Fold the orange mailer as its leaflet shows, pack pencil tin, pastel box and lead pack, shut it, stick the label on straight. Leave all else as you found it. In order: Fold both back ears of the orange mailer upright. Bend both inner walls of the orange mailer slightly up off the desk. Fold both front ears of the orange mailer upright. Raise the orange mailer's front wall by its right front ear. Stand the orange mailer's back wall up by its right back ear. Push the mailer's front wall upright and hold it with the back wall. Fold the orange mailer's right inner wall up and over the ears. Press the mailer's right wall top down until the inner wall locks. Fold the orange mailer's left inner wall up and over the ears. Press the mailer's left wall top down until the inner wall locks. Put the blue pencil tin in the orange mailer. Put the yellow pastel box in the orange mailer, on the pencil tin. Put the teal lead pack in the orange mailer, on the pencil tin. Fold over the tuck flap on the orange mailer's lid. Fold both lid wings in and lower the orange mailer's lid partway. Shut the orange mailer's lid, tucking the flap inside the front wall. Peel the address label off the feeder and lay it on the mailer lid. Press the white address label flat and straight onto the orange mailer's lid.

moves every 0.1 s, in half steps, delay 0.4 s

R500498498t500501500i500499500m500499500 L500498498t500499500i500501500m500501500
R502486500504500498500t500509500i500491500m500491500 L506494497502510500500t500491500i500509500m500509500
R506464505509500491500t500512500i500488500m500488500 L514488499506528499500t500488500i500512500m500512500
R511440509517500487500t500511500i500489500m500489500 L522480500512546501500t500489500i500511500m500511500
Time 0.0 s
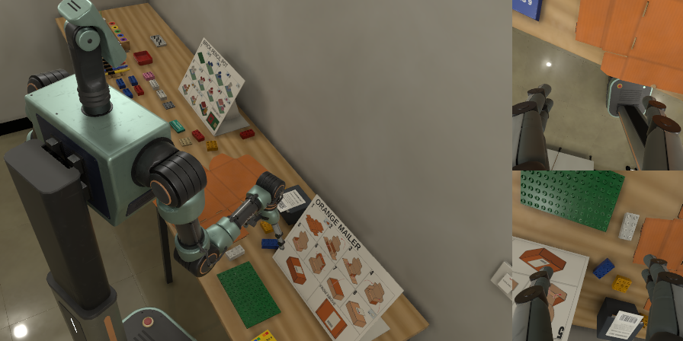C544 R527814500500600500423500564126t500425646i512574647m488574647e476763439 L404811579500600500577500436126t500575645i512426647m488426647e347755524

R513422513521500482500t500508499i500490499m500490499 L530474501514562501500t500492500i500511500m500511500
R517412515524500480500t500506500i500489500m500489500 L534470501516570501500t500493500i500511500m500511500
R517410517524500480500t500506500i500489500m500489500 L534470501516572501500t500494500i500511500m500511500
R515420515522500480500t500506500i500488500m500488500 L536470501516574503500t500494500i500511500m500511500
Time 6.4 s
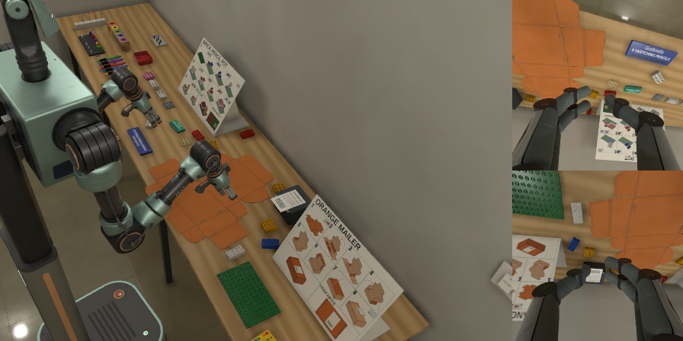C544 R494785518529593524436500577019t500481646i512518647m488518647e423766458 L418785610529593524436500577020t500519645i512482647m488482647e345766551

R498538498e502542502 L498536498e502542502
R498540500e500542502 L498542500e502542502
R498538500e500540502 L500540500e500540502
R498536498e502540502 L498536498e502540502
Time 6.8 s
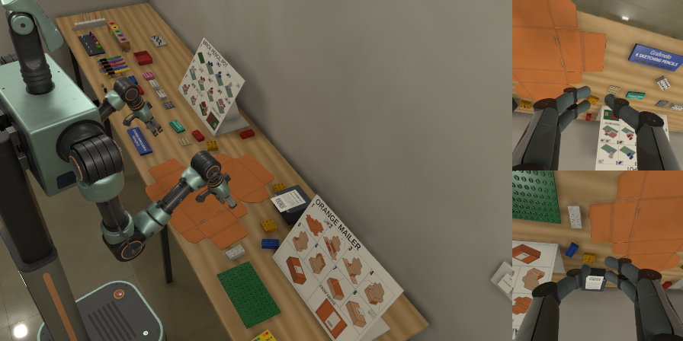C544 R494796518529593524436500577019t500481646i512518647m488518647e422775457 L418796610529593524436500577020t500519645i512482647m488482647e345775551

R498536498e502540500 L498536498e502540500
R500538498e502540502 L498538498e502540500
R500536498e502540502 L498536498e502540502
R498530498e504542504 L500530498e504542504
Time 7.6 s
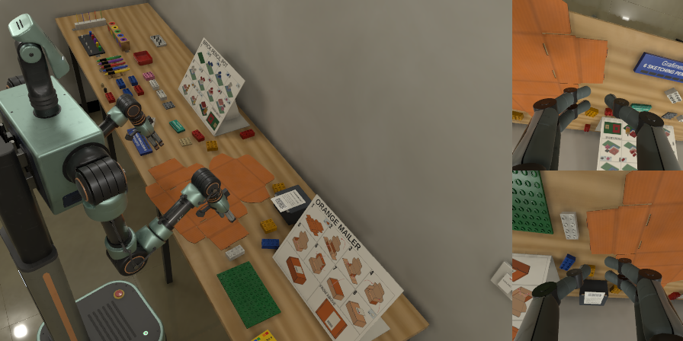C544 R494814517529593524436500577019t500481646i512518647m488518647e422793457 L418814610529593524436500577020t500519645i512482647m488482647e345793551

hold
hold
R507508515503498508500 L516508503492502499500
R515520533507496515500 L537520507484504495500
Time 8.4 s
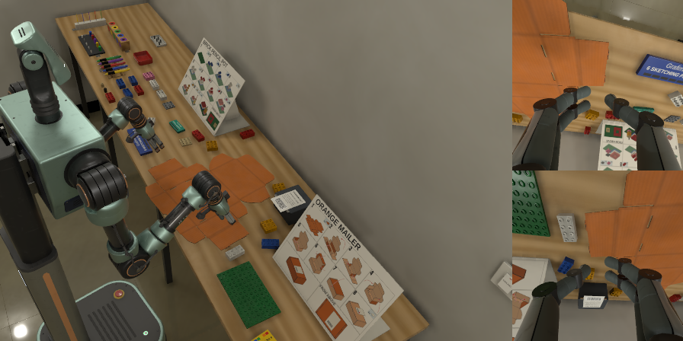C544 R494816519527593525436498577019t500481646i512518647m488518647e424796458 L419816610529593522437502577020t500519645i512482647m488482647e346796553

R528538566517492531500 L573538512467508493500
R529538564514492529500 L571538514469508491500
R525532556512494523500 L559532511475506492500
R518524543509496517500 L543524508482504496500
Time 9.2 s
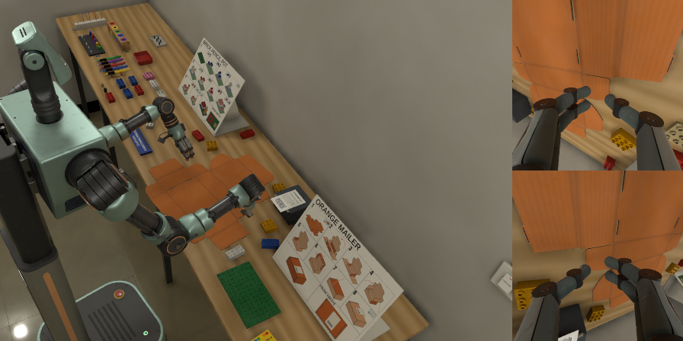C544 R506833547484589542437458566019t500481646i512518647m488518647e452786474 L449833616539589476447542574020t500519645i512482647m488482647e367786577

hold
hold
R500498500
R500500498 L498500498
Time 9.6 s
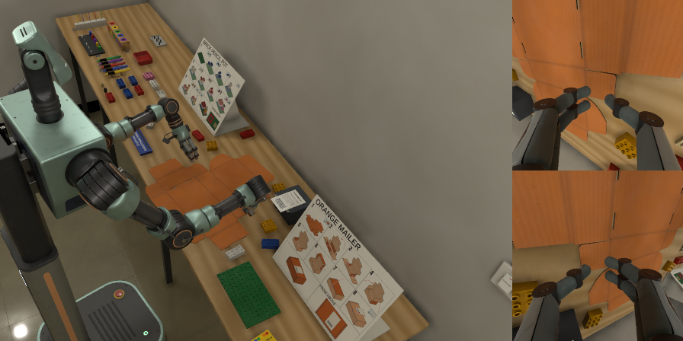C544 R507835550480588544439454564019t500481646i512518647m488518647e455784476 L452835616540587472449547572020t500519645i512482647m488482647e370784579

R500508498 L498508498
R500520498 L500520500
R500528500 L502528500500502500500
R500532502 L502532500
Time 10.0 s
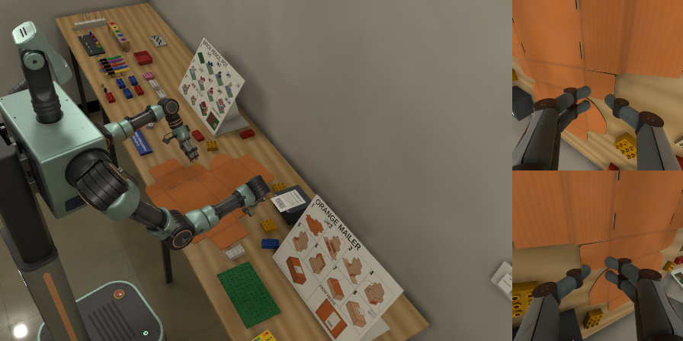C544 R507835550480588544439454564019t500481646i512518647m488518647e455784476 L452835616539587472448546572020t500519645i512482647m488482647e370784579

R500526500 L500526500
R500516498 L498518500
R498510498 L498510498
R498508498 L498506498
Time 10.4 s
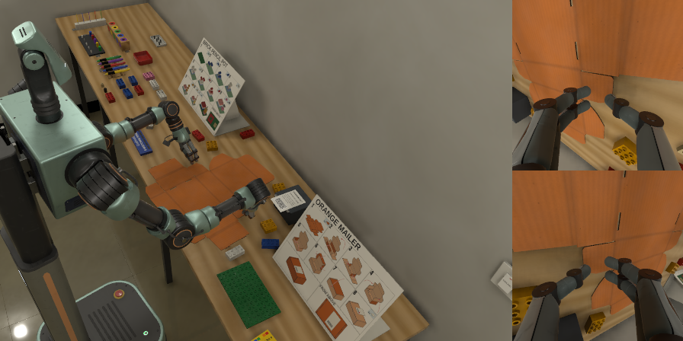C544 R507839550480588544439454564019t500481646i512518647m488518647e455783477 L453839616539587472449547572020t500519645i512482647m488482647e370783579

L498506498
Rt500497501 Lt500502501
Lt500503501
R496504500t500496501 Lt500504502
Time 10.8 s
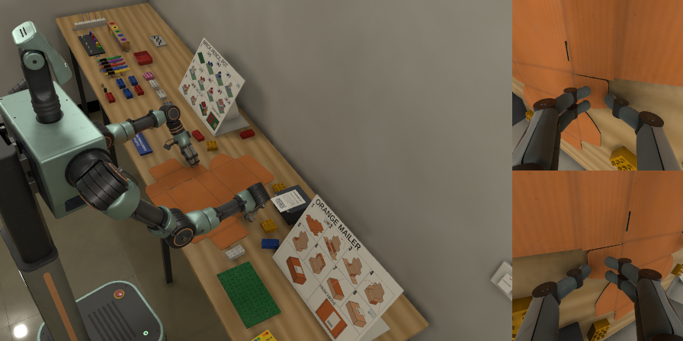C544 R508844550480588544439454564019t500482645i512518647m488518647e456783477 L453844616539587472449546572019t500518645i512482647m488482647e371783580

Rt500495501 L500504496
R492502505 L503502492t500505502
R489502511t500495502 L509502485t500506502
R487502511t500495502 L509502485
R489500509 L507502485t500505502
R491496507 L505496488
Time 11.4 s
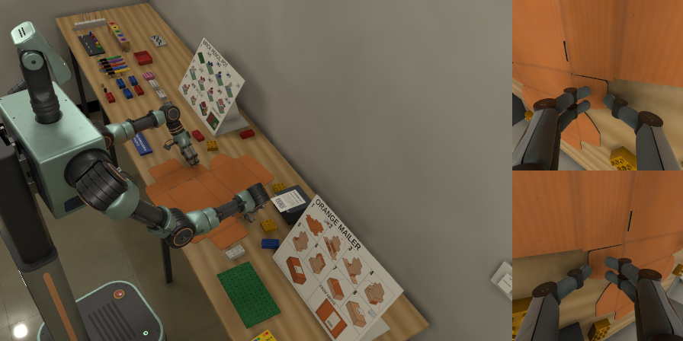C544 R508844550480588544439454564018t500483644i512518647m488518647e456783477 L453844616539588472449546573017t500517645i512482647m488482647e371783580

R490488505t500499501 L505488490
R492478505t500501501 L503480492t500499500
R492470505t500504500 L503470492t500497499
R489466507t500506499 L505466488t500495499
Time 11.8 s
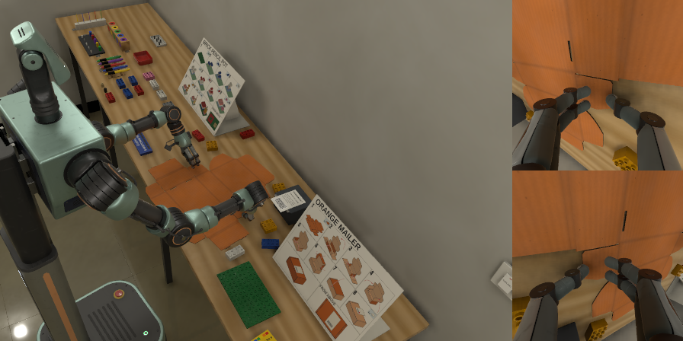C544 R506843552481588544438455564023t500478646i512518647m488518647e455783478 L454843615539588473449546573022t500521646i512482647m488482647e372783579

R485466511t500507498 L509466483t500493498
R483468517t500508498 L512468479t500492498
R480472522t500510497 L516472477t500490497
R476476524t500511497 L518476472t500489497
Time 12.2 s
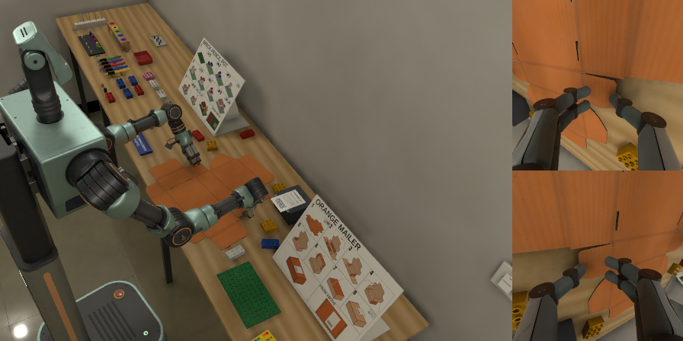C544 R506840553480588543439454564027t500474648i512518647m488518647e454783478 L455840614539588472449546573026t500525647i512482647m488482647e372783578

R474482528t500512497 L521482468t500489497
R472490528t500511497 L521490468t500490498
R478498522 L516498473t500493499
R497504492496500500500t500501500 L492504499500498504500t500499501
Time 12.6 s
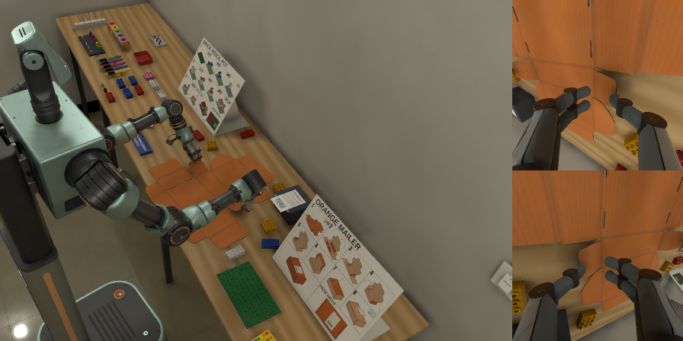C544 R504833555481588543438455565026t500475647i512518647m488518647e453783480 L457833612539588473449545573026t500525647i512482647m488482647e373783576

R519510462492502495500t500496502 L466512527507498507500t500503502
R528526451491502493500t500494503 L459526538509498507500t500506503
R525536462494502495500t500494502 L466536531506498505500t500506502
R510544481496500496500 L483544513504500504500t500505501
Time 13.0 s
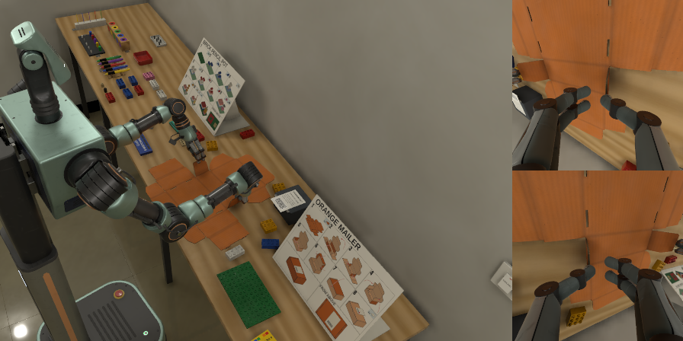C544 R500829560481588544438455564011t500490642i512518647m488518647e450783483 L461828607539588473449546573012t500511643i512482647m488482647e376783573

R496542500498500498500t500497501 L500542496504500502500
R487516513 L511514485
R482484520 L514484479500500500500
R476468526504500502500t500499500 L520470472498500498500
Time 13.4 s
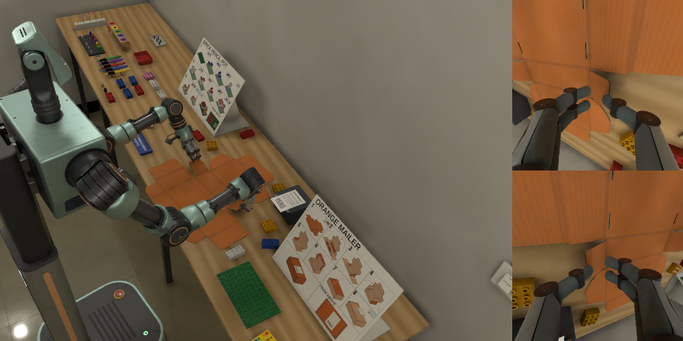C544 R505834552485591538437461568017t500484645i512518647m488518647e452784479 L454834614535591478446539574017t500516645i512482647m488482647e373784575

R470468531504500504500 L525468466496500496500
R469476535504500504500 L529474461496500496500
R467482539506498503500 L531482459494502495500
R465492541509498507500 L530492457491502493500
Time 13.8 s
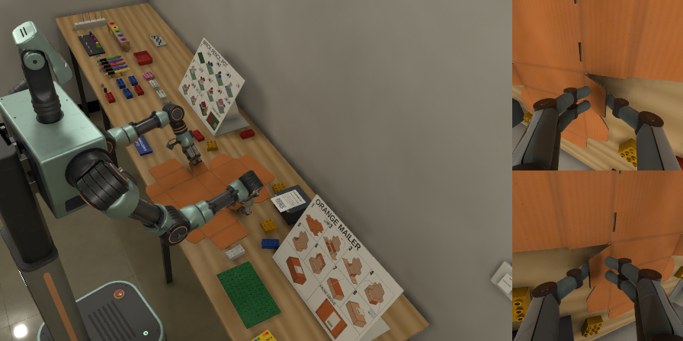C544 R504838554485592538437462568020t500481646i512518647m488518647e450784481 L456838612534592479445538575020t500519646i512482647m488482647e374784573

R465500539513498511500 L532502457487502489500
R469512533515498513500 L527512464485502487500
R474520528517498513500 L522520470483502487500
R482524522515496513500t500502500 L516524477485504487500
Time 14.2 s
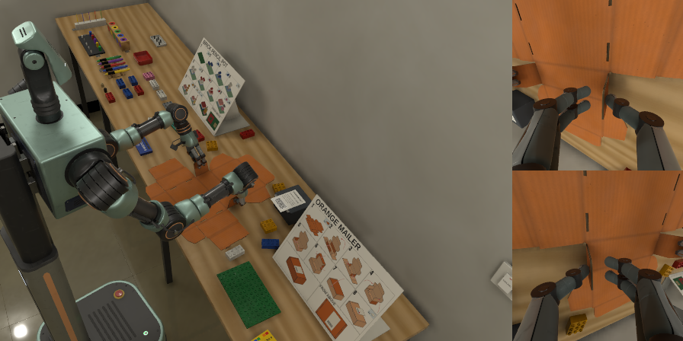C544 R497833561483590541438458566021t500480646i512518647m488518647e447784485 L462833604537590475447542574020t500519646i512482647m488482647e378784569

R487526513515496511500t500502499 L511526483487502487500
R491524509513498509500 L507524489489502491500
R494518503508500505500 L501518494491502493500
R496508500504500504500 L500508496
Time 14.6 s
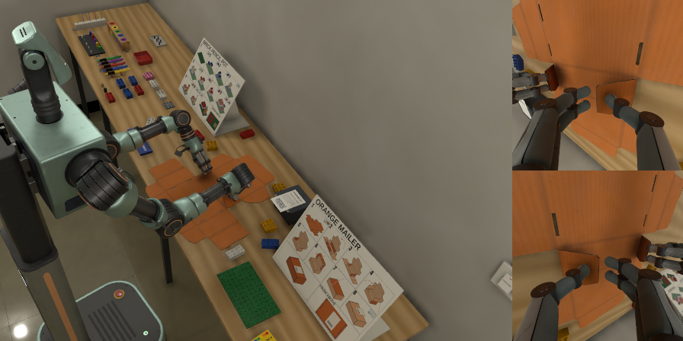C544 R491835569474583550441446560021t500480646i512518647m488518647e446784487 L469835596544583465452554569020t500520646i512482647m488482647e379783568

R498496498500500500500 L496496498500500500500
R503464494489502491500t500499501 L492464505511498509500
R509432485481504484500 L487432513521496516500
R516420475483504483500t500499501 L478418522519496514500
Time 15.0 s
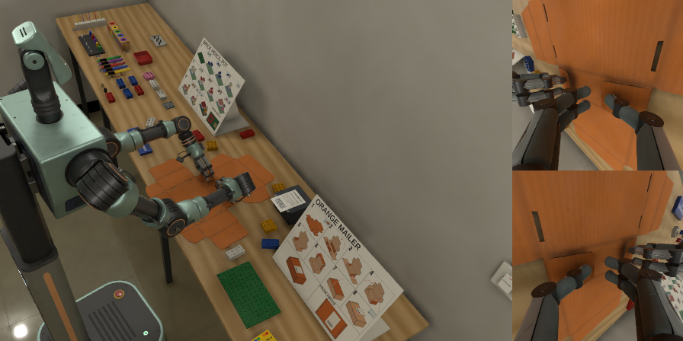C544 R489840572468576556444437554019t500482645i512518647m488518647e448783487 L471840594549576458458563565020t500519645i512482647m488482647e379783571

R521428462487502491500 L466426529511498509500
R519452444492500497500 L451452532504500506500
R518470430496500496500 L432474532504500504500
R511488421 L422490527
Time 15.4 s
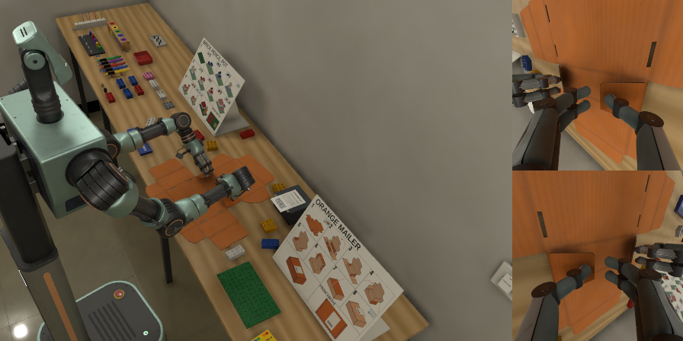C544 R490834571473582551442444559019t500482645i512518647m488518647e446784487 L469833595545582464454556569019t500519645i512482647m488482647e379784568

R507494413498500498500 L416494523502500502500
R505500413 L416498523
R507504417498500500500 L420504525502500502500
R515516422 L422518529
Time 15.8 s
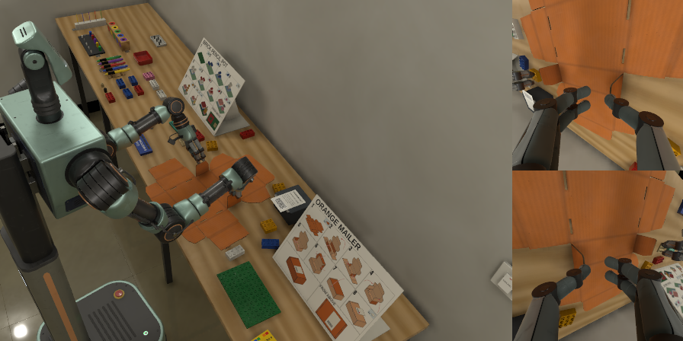C544 R494823559478586546439451563020t500481646i512518647m488518647e447786482 L459823602541586470450549572019t500519645i512482647m488482647e374786570

R522528428 L426530528
R526540432500500498500 L430538528
R529544437 L434542530
R524538448 L446538525
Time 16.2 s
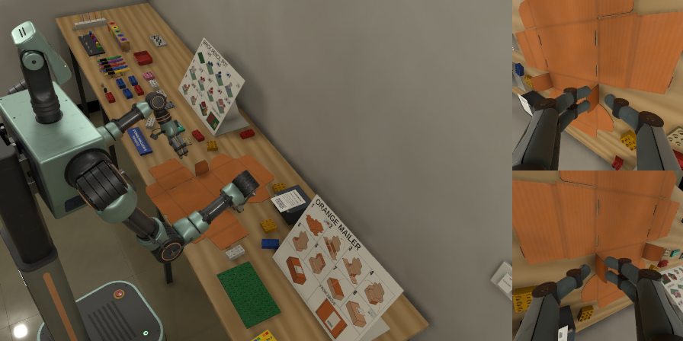C544 R496823541479587545439453564020t500481646i512518647m488518647e448789466 L441822607540587472449547572019t500519645i512482647m488482647e358790574

R517526462 L461526517
R508514479 L477514510
R503504492
hold
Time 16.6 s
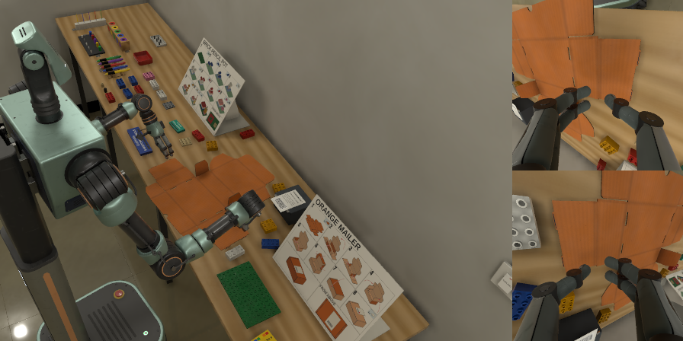C544 R502831526480587544439453564020t500481646i512518647m488518647e451789452 L426831614540587472449547572019t500519645i512482647m488482647e342790579

hold
hold
hold
R498508500 L500508500
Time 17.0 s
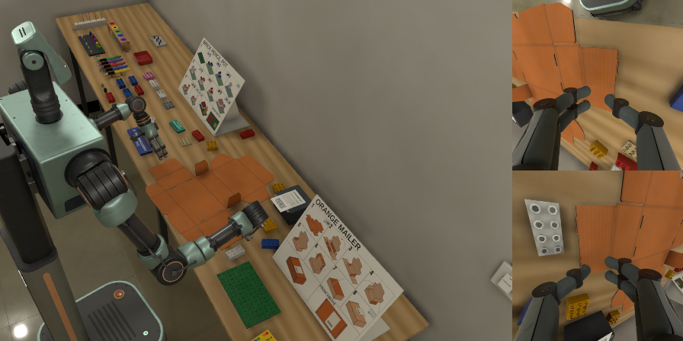C544 R505835521480587544439453564020t500481646i512518647m488518647e453788448 L420834616540587471449547572020t500519645i512482647m488482647e337789580

R498522500 L502522500
R500530498 L504530502
R500532498 L502532502
R498528498500502500500 L500528500
R498518498 L500520498
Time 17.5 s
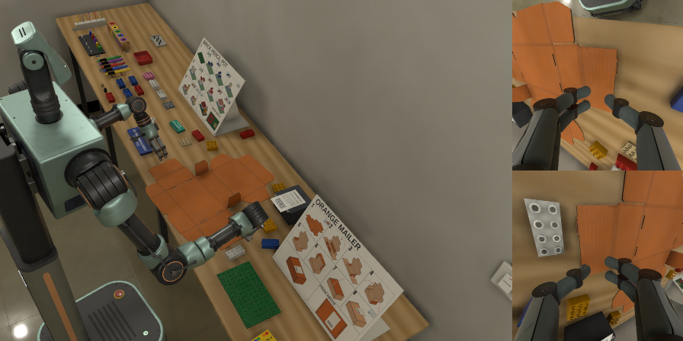C544 R505836521480587544439453564020t500481646i512518647m488518647e452788448 L420836616540587472449547572020t500519645i512482647m488482647e338789580

R498512498 L498512498
R498508500 L498508498
R495504506 L503504494
R489502511t500498501 L507502487t500502501
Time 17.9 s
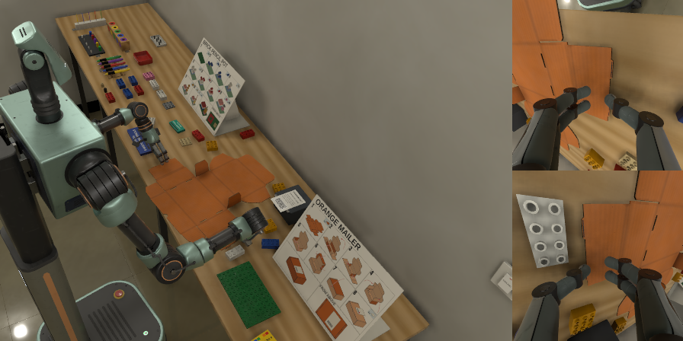C544 R505843521480587544439453564020t500481646i512518647m488518647e451789449 L421843617540587471449547572020t500519645i512482647m488482647e340790579

R489502511t500497501 L509502487t500503501
R489500511t500497501 L509500487t500503501
R491494509 L507494489498502500500
R493486507 L505486492
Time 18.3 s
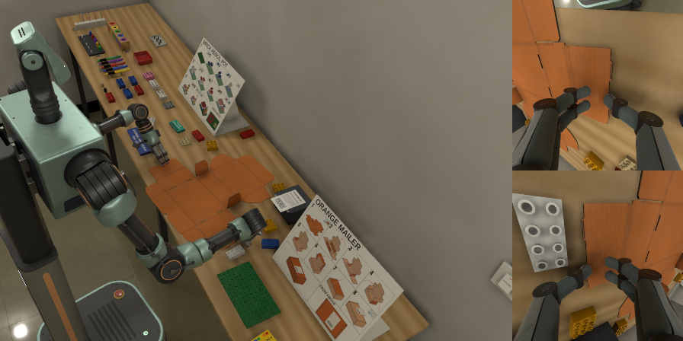C544 R505844522481587544439454564018t500483645i512518647m488518647e451789450 L422844616540587472449546573018t500517645i512482647m488482647e340790578

R495476506 L505476492t500498500
R493468507t500504499 L505466490t500496499
R489464509t500506498 L505464488t500494499
R485464513t500508498 L509464483t500492499
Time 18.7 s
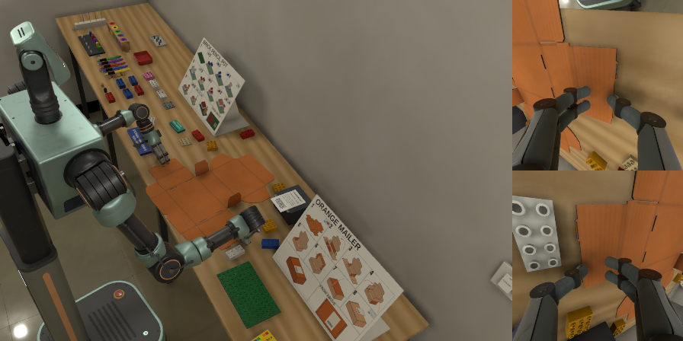C544 R503843523481588544439454565024t500477646i512518647m488518647e450789451 L422843615539588472449546573024t500523646i512482647m488482647e341790578

R482464520t500509498 L514466479t500491498
R480468524t500511497 L518470476t500489497
R478474526t500512497 L522474472t500488497
R474480528t500513496 L524478470t500487497
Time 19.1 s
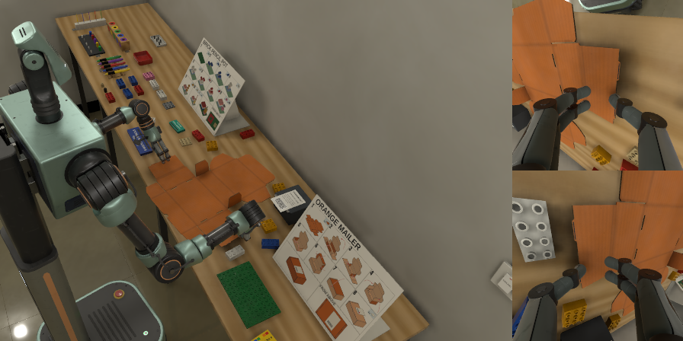C544 R503837524481588544439455565027t500474647i512518647m488518647e450789450 L423836614538588472449545573026t500525647i512482647m488482647e341790578

R473486532t500513497 L525486466t500487497
R476492526t500510498 L522492470t500490497
R492486501 L503488490t500496499
R502476476t500500501 L483478508t500501501
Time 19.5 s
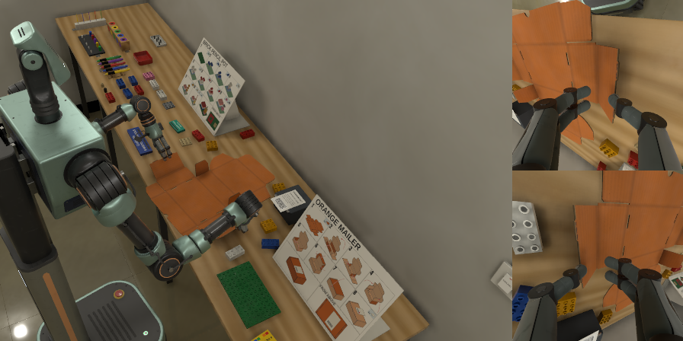C544 R500829527482588543439455565024t500477646i512518647m488518647e449790453 L426829611538588473449544574024t500523646i512482647m488482647e343791577

R483476463t500494502 L465476495t500506502
R452484460t500492502 L457482471t500507502
R433494462 L456492454
R431500468 L461500445t500503501
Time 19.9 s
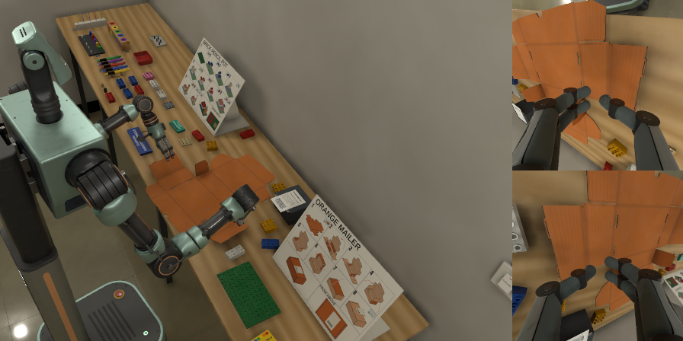C544 R498826530480588544439454565012t500489643i512518647m488518647e448790455 L429826608539588472449546573012t500511643i512482647m488482647e346791574

R432508474 L469510444
R434518480 L477520446
R441532489 L484532451t500501500
R450540496 L490540457
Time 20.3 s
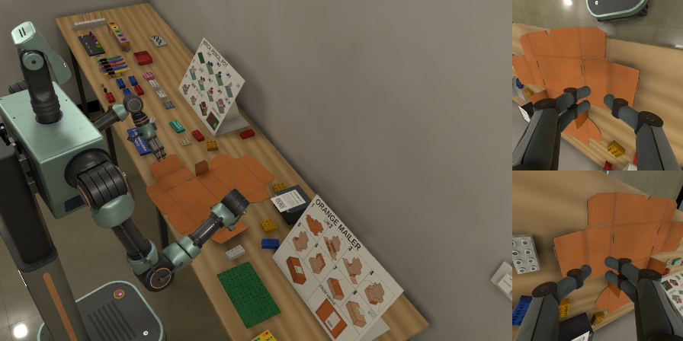C544 R487824522481587544439454565019t500482645i512518647m488518647e444791444 L420824601539588472450546573019t500518645i512482647m488482647e336792573

R460538501 L497536466
R472528502 L498528476
R484516499 L499516488
hold
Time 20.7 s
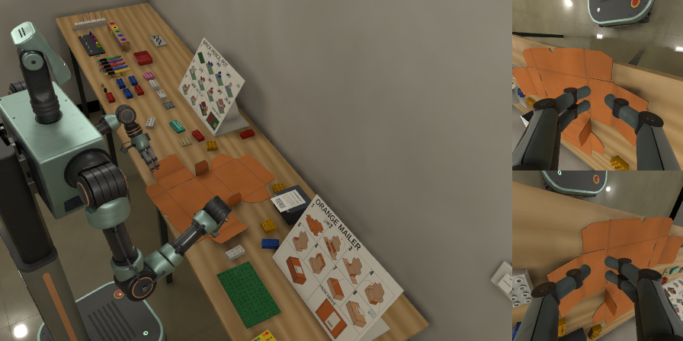C544 R474829518480587545439454565020t500481645i512518647m488518647e431793438 L416829590539587471450546573020t500519645i512482647m488482647e330794563

hold
R500498500
hold
hold
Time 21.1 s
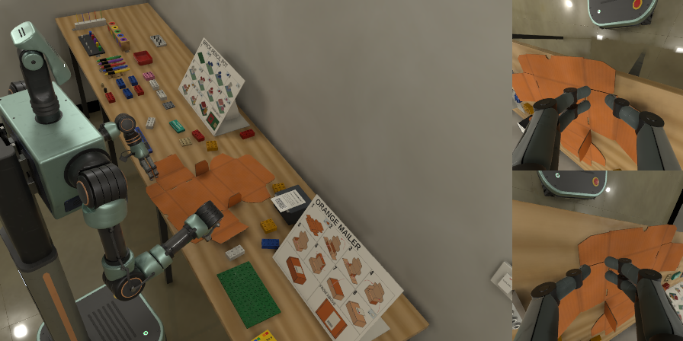C544 R469835518480587544439453564020t500481645i512518647m488518647e423795439 L416835586539587471450546573020t500519645i512482647m488482647e330795556

L498498498
hold
R498500498 L498500498
R500510498 L500510498
R500520498500498500500 L500520498500498500500
R502530500 L500530496
R502532500 L500532496
R500526498 L498526498
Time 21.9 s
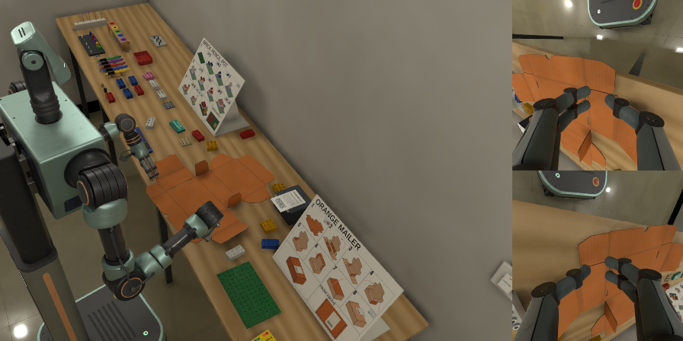C544 R469835518480587544439453564020t500481645i512518647m488518647e423795439 L416835586539587471450546573020t500519645i512482647m488482647e330795556

R498520498 L498520498
R500512500 L498514498
R498508500 L500508498
R494504504 L503504494
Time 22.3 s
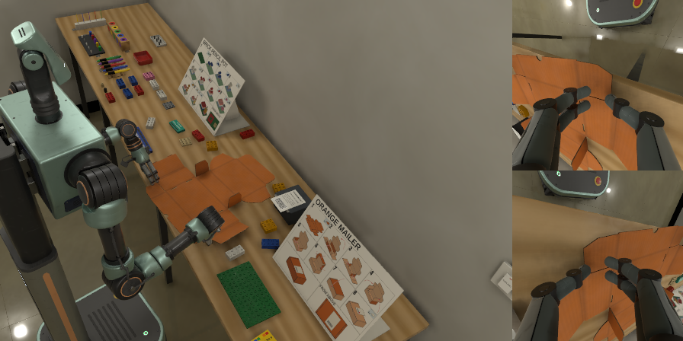C544 R470841519480587544439453564020t500481645i512518647m488518647e423795440 L416841585539587471449547572020t500519645i512482647m488482647e330796554

R489502509t500498501 L509502489
R489502511 L509502487
R491500509t500498502 L507500487t500502501
R491494509 L507494489
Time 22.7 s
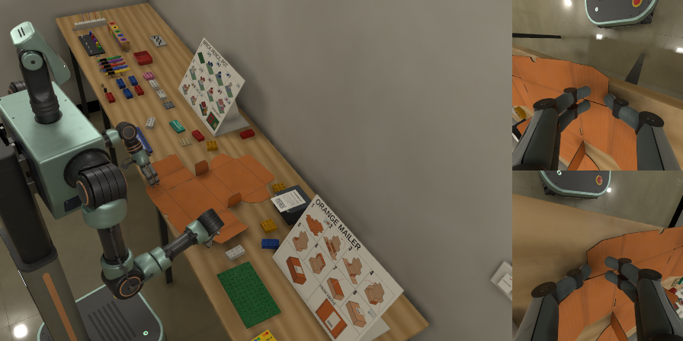C544 R469844519480587544439454564018t500483644i512518647m488518647e422795440 L416844585539588472449546573018t500517645i512482647m488482647e330796553

R493486507 L505486492t500499501
R493480507t500503500 L505478492t500496500
R493472507t500505499 L505470492
R491468509t500507498 L507468489t500492499
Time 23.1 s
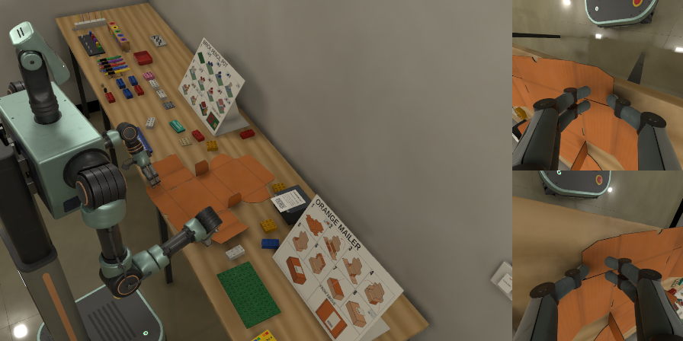C544 R468843520481588544438454564022t500479646i512518647m488518647e420795442 L417843584539588473449545573023t500522646i512482647m488482647e332796551

R487466513t500509497 L509468485t500490498
R483468517t500511497 L512468481t500489497
R482470522t500512497 L516470477t500487497
R478476524t500513496 L520476474t500486496
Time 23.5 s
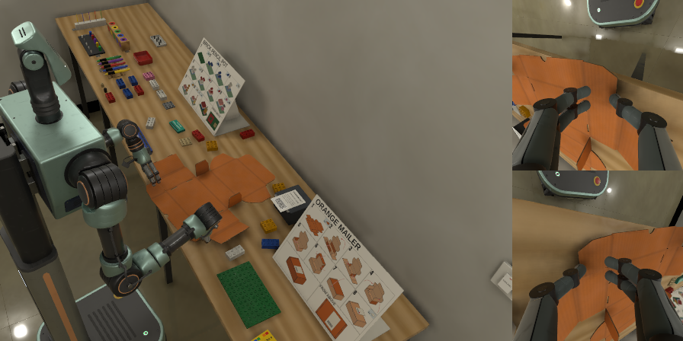C544 R468839521480588544439454564027t500474648i512518647m488518647e420796443 L418838583539588472449545573027t500526647i512482647m488482647e333796550

R476484526t500513496 L522482470t500486496
R474492528t500512497 L523492468t500488497
R478496522500500504500 L518498474
R497502492496500498500t500500501 L490502501502498504500t500501501
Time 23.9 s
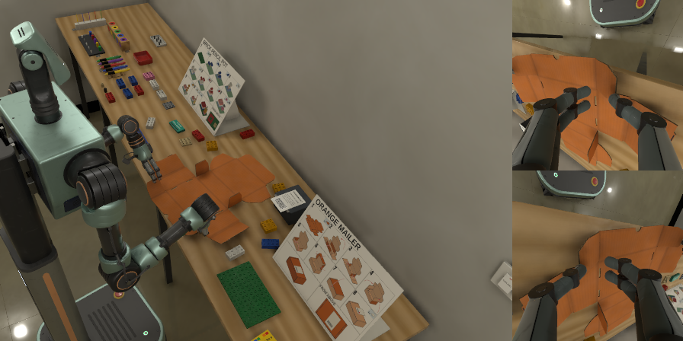C544 R466832523481588543438455565025t500476647i512518647m488518647e419796446 L420831580538588473449545573025t500524647i512482647m488482647e336796548

R521508462492502495500t500496503 L464508529509498507500t500506503
R528524453492502495500t500493503 L459524538509498507500t500507503
R525538462494502495500t500493503 L469538533506498505500t500507502
R512544481496500494500t500494502 L485544515504500504500t500506501
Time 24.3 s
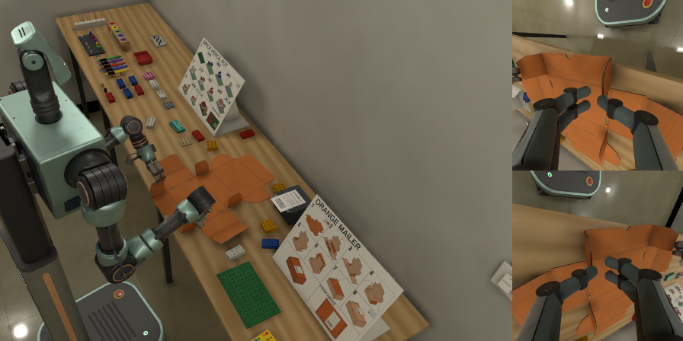C544 R462829528481588543438455565010t500491642i512518647m488518647e414797454 L424829576539588473449545573009t500508642i512482647m488482647e343797542

R498542500498500496500t500496501 L500542498504500502500
R487516513 L511514485
R482486520500500502500 L514484479498500498500
R476470526502500502500 L520470472
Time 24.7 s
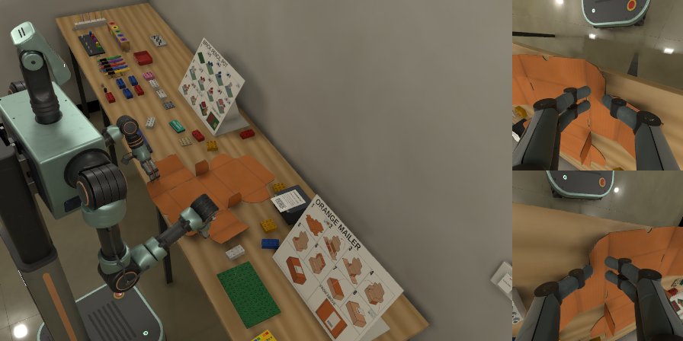C544 R468835519485591538437462568017t500484645i512518647m488518647e418796446 L417835583534591478445538574017t500516645i512482647m488482647e336797547

R473468532504500504500 L525470468496500496500
R469474537506498503500 L529474461494502495500
R467482539506498505500 L531482459491502493500
R465492539511498509500 L532492457485502489500t500500501
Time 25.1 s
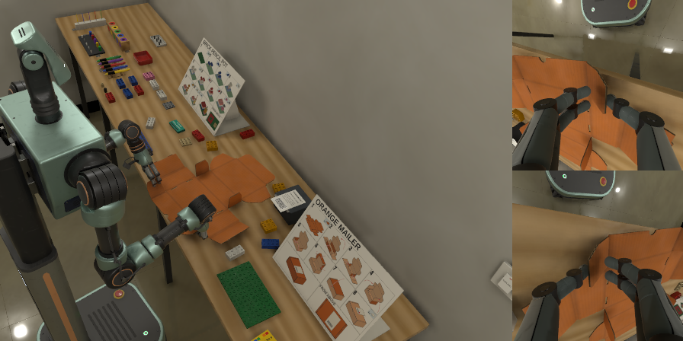C544 R465837523485591538437462568020t500481646i512518647m488518647e414796449 L419837580535591478446539575020t500519645i512482647m488482647e338797543

R467502537517498513500 L531502461483502485500
R469512533517498515500t500501499 L525512466481504484500
R474520528515498513500 L522520470483504485500
R480526522513498511500 L516526477487502489500
